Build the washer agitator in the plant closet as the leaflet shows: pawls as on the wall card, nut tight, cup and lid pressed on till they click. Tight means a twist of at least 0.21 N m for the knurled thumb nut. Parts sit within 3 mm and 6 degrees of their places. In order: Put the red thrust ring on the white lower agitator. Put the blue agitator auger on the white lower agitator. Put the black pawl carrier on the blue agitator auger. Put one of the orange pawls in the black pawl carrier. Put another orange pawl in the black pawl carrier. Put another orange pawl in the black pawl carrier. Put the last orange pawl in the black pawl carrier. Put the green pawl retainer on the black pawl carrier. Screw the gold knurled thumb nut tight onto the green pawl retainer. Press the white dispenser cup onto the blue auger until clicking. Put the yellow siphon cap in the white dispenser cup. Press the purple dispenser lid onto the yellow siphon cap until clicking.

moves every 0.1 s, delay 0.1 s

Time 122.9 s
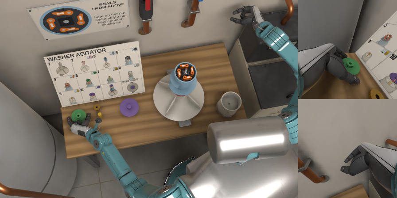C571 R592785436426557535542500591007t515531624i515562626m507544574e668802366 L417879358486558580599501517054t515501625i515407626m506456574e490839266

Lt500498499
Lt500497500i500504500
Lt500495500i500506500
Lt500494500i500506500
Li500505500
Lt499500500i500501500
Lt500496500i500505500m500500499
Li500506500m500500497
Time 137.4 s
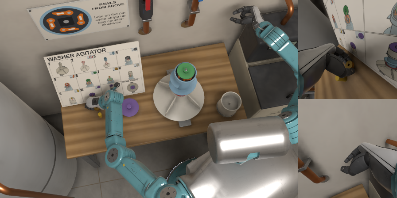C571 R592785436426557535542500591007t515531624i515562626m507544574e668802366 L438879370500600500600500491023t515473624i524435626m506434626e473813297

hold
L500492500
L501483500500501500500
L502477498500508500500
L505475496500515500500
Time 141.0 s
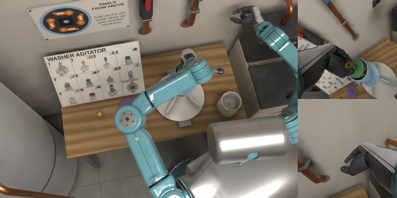C571 R592785436426557535542500591007t515531624i515562626m507544574e668802366 L541790382500600500526500403023t515473624i524435625m506435625e486761321

L500506501
L500506501
L500506501
L500505500
hold
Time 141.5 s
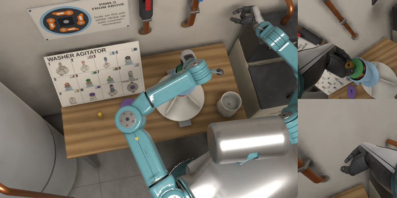C571 R592785436426557535542500591007t515531624i515562626m507544574e668802366 L541793382500600500526500403023t515473624i524435625m506435625e486763321

hold
hold
L500501500500524500500t501488497i499507498m500506498
L500500499500548500500t501487497
L499500499500558500500t502487497
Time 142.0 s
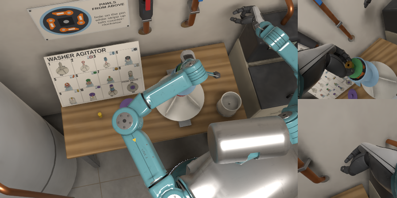C571 R592785436426557535542500591007t515531624i515562626m507544574e668802366 L541794382500600499513499401023t515473624i524435625m506435625e483764320

L500500499500557500500e485512491
L500500499500556500500e494503496
L500500499500555499500
L500500500500556499500
L500500500500557500500t500489497
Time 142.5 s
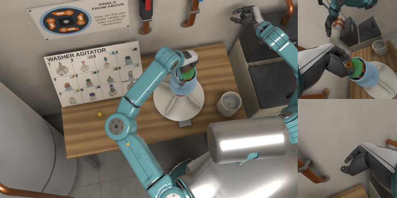C571 R592785436426557535542500591007t515531624i515562626m507544574e668802366 L540794382500600500416500445022t515472624i524435625m506435626e478769317

L500500499500543500500t500495499i499503499m500503499
L500500499500521500500t500501500i500499500m500499500
hold
Lt500501500i500498500m500498500
L500500500500484501500t500502500i500498500m500498500
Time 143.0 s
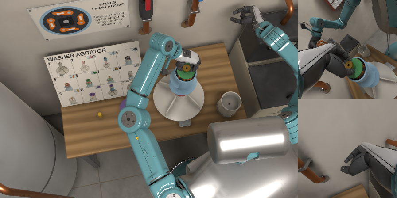C571 R592785436426557535542500591007t515531624i515562626m507544574e668802366 L540794382500600500400500492025t515474625i524434625m506433626e489769323

L500500500500461501500t500504500i500496500m500496500e468501483
L501500502501447500500t500508500i500493500m500493500
L504499506501443500500t500506500
L506498508501455499500t500503500i500496500
L504498505501477499500
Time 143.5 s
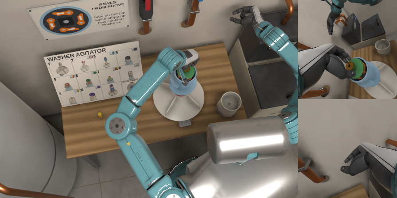C571 R592785436426557535542500591007t515531624i515562626m507544574e668802366 L542793384499600500433499426040t515481625i524427625m506426626e478767317

hold
hold
Lt502496499
L500500501
L497500506t503495499
L496500511
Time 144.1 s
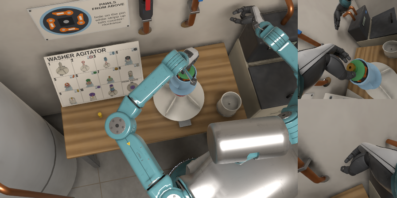C571 R592785436426557535542500591007t515531624i515562626m507544574e668802366 L542793385499600500442500418043t514483624i524426625m506425626e478766317

L499500515t502494500
L503500517t500492500
L509500515t500489499
L514500510t502488499
L516500503t505489499
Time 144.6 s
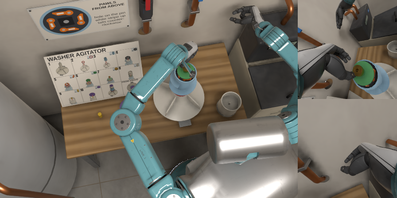C571 R592785436426557535542500591007t515531624i515562626m507544574e668802366 L542793392500600500442500418041t511482624i524426625m506425626e482766320

L516500497
L513500492t507498500
L510501489t506503501
L503501487t503505501
L498501487t501506501e490498494
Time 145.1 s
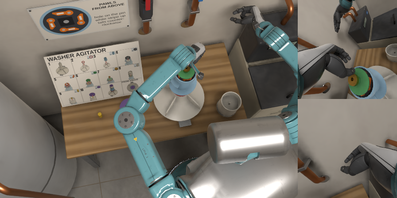C571 R592785436426557535542500591007t515531624i515562626m507544574e668802366 L549793389499600501442500419032t518473623i524426625m506425626e485765321

L492501487t499508501
L487500489t497509501
L484501494t495510501
L483501501t494509501
L486501507t492507500
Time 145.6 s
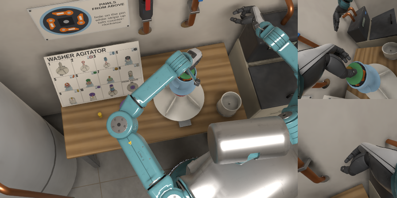C571 R592785436426557535542500591007t515531624i515562626m507544574e668802366 L544793384500600500442500418040t521481625i524426625m506425626e479765318

L490500512t492502500
L497500515t495499499
L503500516t498497500
L508500513t500496500
L512500509t502494500
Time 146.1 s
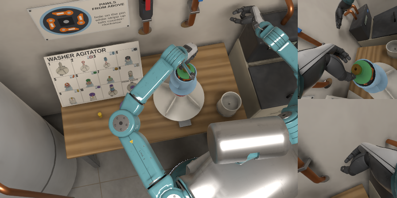C571 R592785436426557535542500591007t515531624i515562626m507544574e668802366 L542794390500600500442500418046t511487624i524426625m506425626e481766319

L514500504t504493500
L516500498t506492500
L515500492t509493500
L512500487t511496500
L506501485t512502501
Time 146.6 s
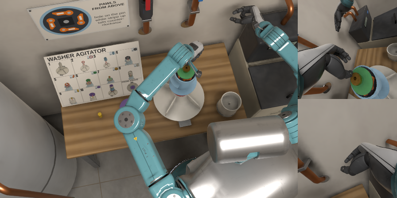C571 R592785437426557535542500591007t515531624i515562626m507544574e668802366 L548793391500600501442500419033t510474623i524426625m506425626e485765321

L498502485t509507501
L491502486t505509501
L487501488t501510501e485499491
L485501494t497509501
L484501499t495507501
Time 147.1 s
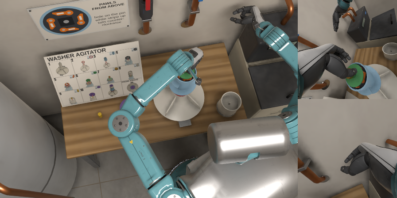C571 R592785436426557535542500591007t515531624i515562626m507544574e668802366 L546794385500600500442500418037t523478624i524426625m506425626e480765319

L486501506t494504501
L491500511t493501501
L498500515t494498500
L503500516t496496500
L508500513t498493499
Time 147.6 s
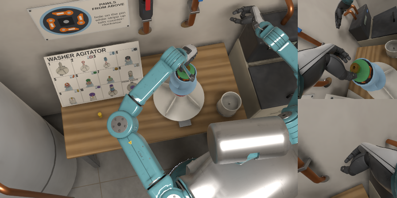C571 R592785436426557535542500591007t515531624i515562626m507544574e668802366 L541794389500600500442500418048t514488625i524426625m506425626e480766318

L512500509t501491499
L515500503t503492499
L516499498t506492500
L515500492t508495500
L512500488t510498501
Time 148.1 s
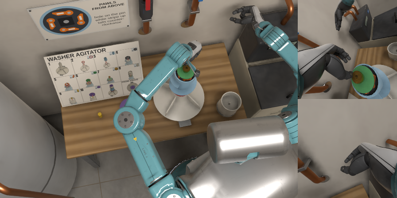C571 R592785436426557535542500591007t515531624i515562626m507544574e668802366 L545794392499600500442500419038t508479623i524426625m506425626e485765321

L505501485t510503501
L498502484t507507501
L492502485t504509501
L487501488t501511502
L484500494t497511502
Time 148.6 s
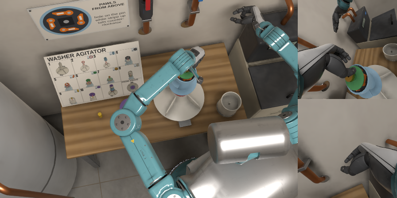C571 R592785436426557535542500591007t515531624i515562626m507544574e668802366 L547794385500600501442500419034t522475623i524426625m506425626e482765319

L484498499t495509501
Lt493505500
Lt494501500
L500500500t496497500
Lt499495500
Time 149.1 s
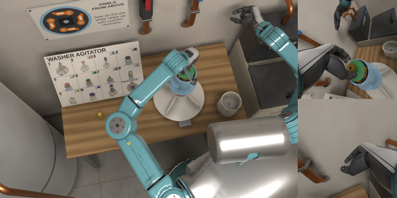C571 R592785436426557535542500591007t515531624i515562626m507544574e668802366 L542793384500600500442500418045t516486625i524426625m506425626e478766317

L499500500t500495499
L498501503t500495499e499497499
L496502508
L496501513t499495499
L500501517t498493499
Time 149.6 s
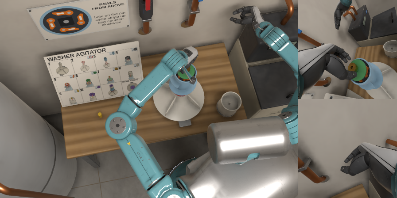C571 R592785436426557535542500591007t515531624i515562626m507544574e668802366 L541793386499600500442500418044t516485625i524426625m506425626e478765317

L506501516t499491499
L512500512t500490499
L515500506t503491500
L516500501t505493500
L515500495t506496500
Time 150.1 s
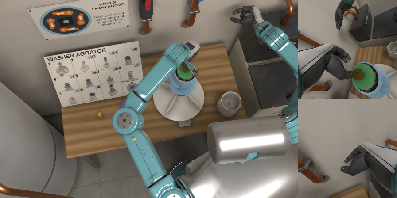C571 R592785436426557535542500591007t515531624i515562626m507544574e668802366 L544794392499600500442500418036t510477624i524426625m506425626e484765321

L512500490t507500500
L508501487t506503501
L502501486t505506501
L496502486t503509502
L489501487t501510501
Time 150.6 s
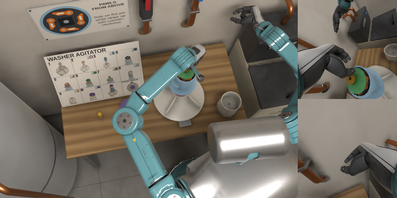C571 R592785436426557535542500591007t515531624i515562626m507544574e668802366 L549794388500600501442500419032t518472623i524426625m506425626e484765320

L485501491t498511502
L483501497t495510501
L485501503t493508501
L488501509t492504500
L494500514t494500499
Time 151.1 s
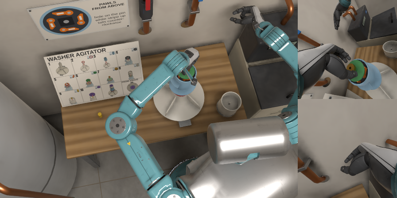C571 R592785436426557535542500591007t515531624i515562626m507544574e668802366 L542794385500600500442500418045t518486625i524426625m506425626e478766317

L501500516t496498499
L506500514t498496499
L510500511t500494500
L513500506t502493500e510495505
L515499501t505492500
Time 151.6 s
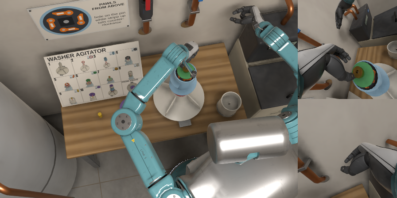C571 R592785436426557535542500591007t515531624i515562626m507544574e668802366 L543794392500600500442500418046t509486624i524426625m506425626e483766320

L515499495t507493500
L514500490t510495500
L510501486t511500501
L503502484t510505501
L495502485t506507501
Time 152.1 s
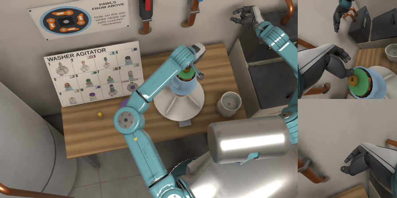C571 R593785436426557535542500591007t515531624i515562626m507544574e668802366 L549793389499600501442500419032t516473623i524426625m506425626e485764321

L489502487t503509501
L485501491t499510502
L483501496t496510502
L485501503t494506501
L489501509t493503500
